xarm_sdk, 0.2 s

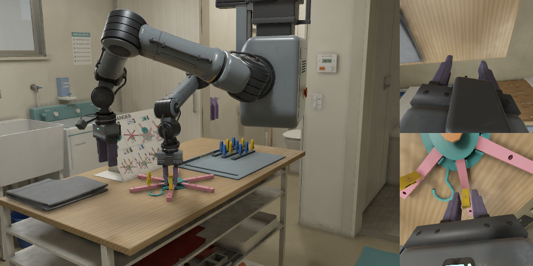R 401 -51 53, 0 0 -100, -95 -30 0, 26. L 495 235 207, 0 0 -100, -85 53 0, 59. Base. Camera -199 1309 542, 32 -93 -20, -94 -33 -1
right.set_servo_cartesian([401.2, -51.3, 53.1, -179.9, -0.1, -72.5])
right.set_gripper_position(233)
left.set_servo_cartesian([494.6, 235.3, 206.7, 179.9, -0.4, -122.3])
left.set_gripper_position(538)
base.move(0.0, 0.0, 0.0)

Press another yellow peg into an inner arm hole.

right.set_servo_cartesian([401.1, -51.2, 53.1, -179.9, -0.1, -72.4])
right.set_gripper_position(268)
left.set_servo_cartesian([494.4, 235.3, 206.6, 179.9, -0.4, -122.3])
